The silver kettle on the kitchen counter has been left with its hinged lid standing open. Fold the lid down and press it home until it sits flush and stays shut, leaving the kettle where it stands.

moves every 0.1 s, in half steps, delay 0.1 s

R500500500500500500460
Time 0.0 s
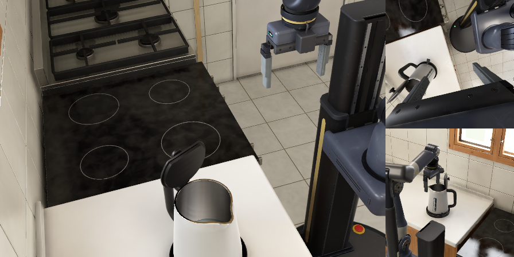C540 R542641451500600501596500527110e622596473

R483498496497496503460
R457496490494490507460
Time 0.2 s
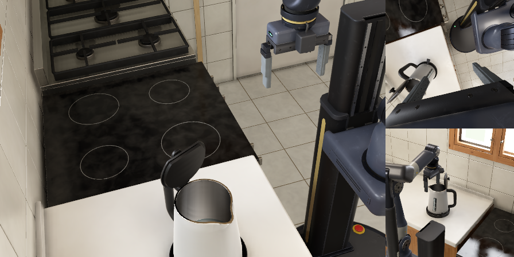C540 R541640450499600500596501528100e622596472

R431496485490486508460
R408496482488482512460
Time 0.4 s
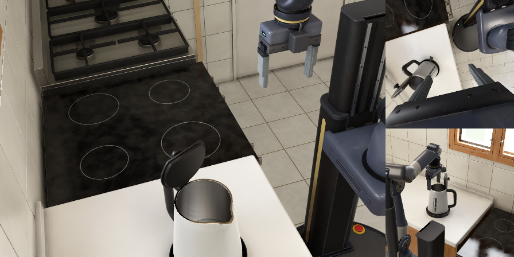C540 R534640449496600496594505533082e617596471

R398498478485478515466
R397498476485478515500
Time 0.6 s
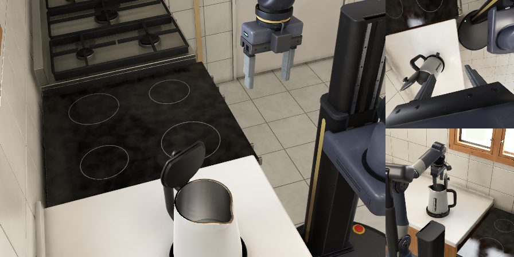C540 R522640447492599490591512541064e609596469

R398500473485478517500
R400502473484478518500
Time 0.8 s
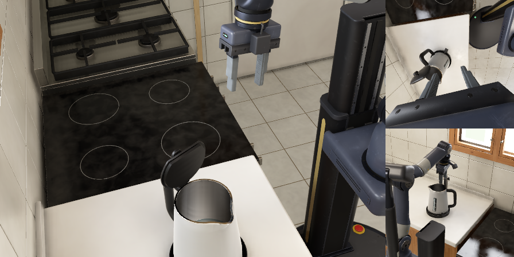C540 R514640445489598485587517546051e604597469

R399506471483478516500
R400510468485478515500
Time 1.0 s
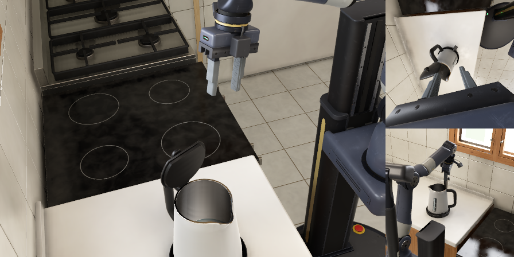C540 R499640441484596476580527553048e591600467

R405516464485478517500
R411524459485480517500
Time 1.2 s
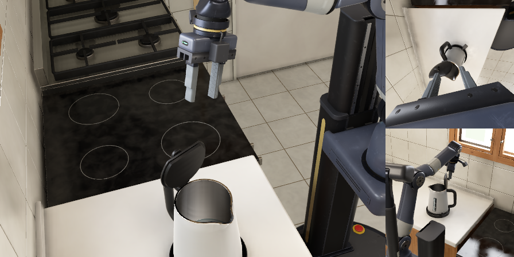C540 R489642437480593470574534558048e583603466

R423532456485480515500
R438538456486482512500
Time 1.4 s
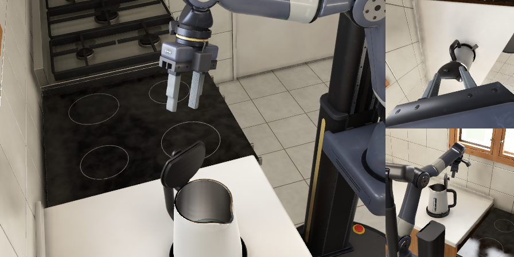C540 R480646433478590463567541561048e575607465

R462536462489486511500
R483530470491490510500
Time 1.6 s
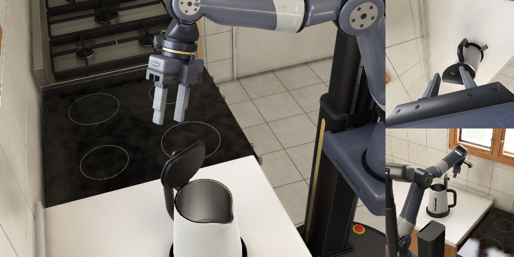C540 R475649429477588459563545563048e573609465

R495520483494494507500
hold
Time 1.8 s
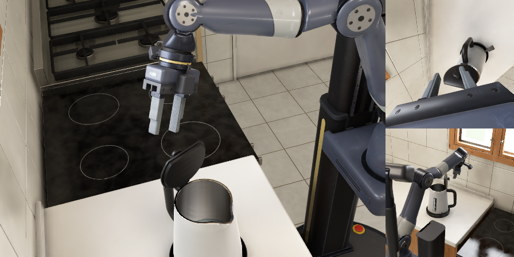C540 R474652427476586456560549564048e571609464

R501500497
hold
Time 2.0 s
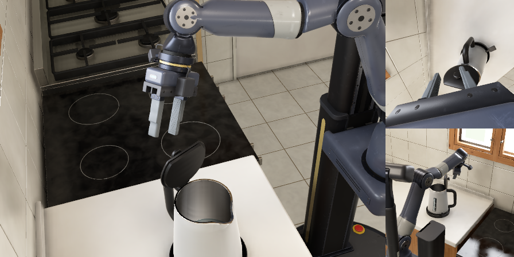C540 R474653426476586455559550564048e571609464

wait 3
R504498498
hold
hold
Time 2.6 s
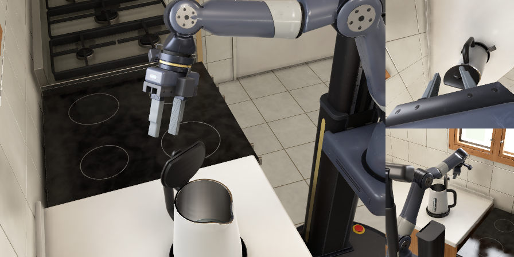C540 R474653426476586455559550564048e571609464

R506502498
R521516489
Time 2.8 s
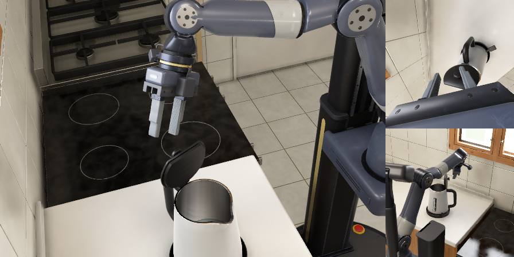C540 R474653426476586455559550564048e572609464

R535532479
R529536475500502500500
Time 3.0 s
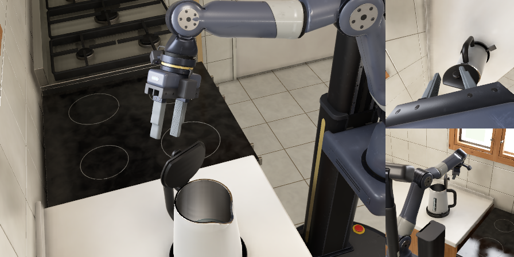C540 R475655425476586455559550564048e573608464

R514534477
R506526482
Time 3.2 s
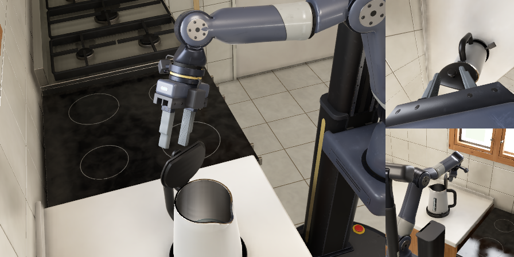C540 R479659422476586455559550563048e576607464

R502518488
hold
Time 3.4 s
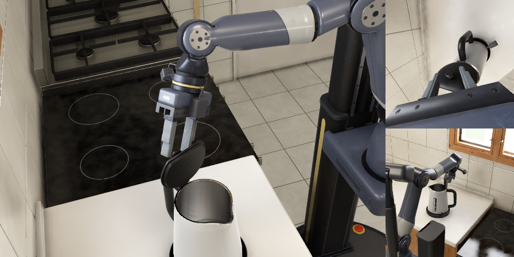C540 R479662420476586455560550563048e576607463

R502502499
hold
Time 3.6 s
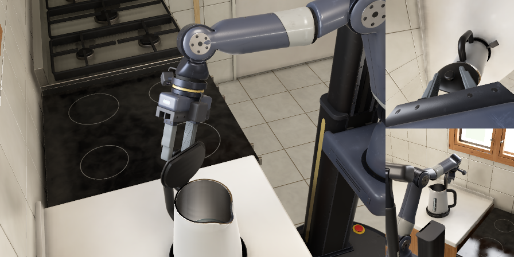C540 R479663419476586455560549563048e576607463

hold
R502498499500500500470
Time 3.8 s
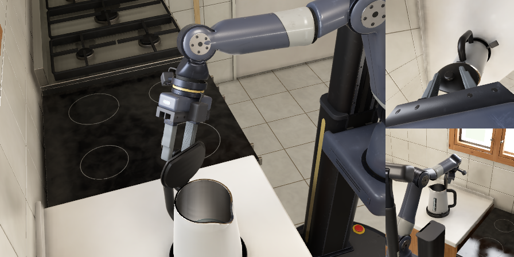C540 R479663420476586455560549563048e576607463

hold
hold
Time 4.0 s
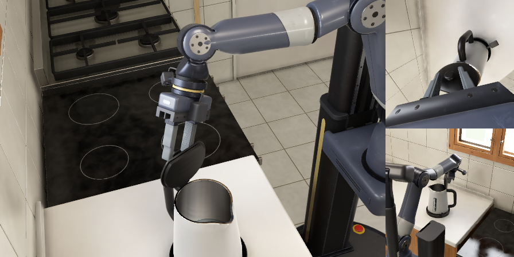C540 R479663419476586455560549563034e576607463

hold
hold
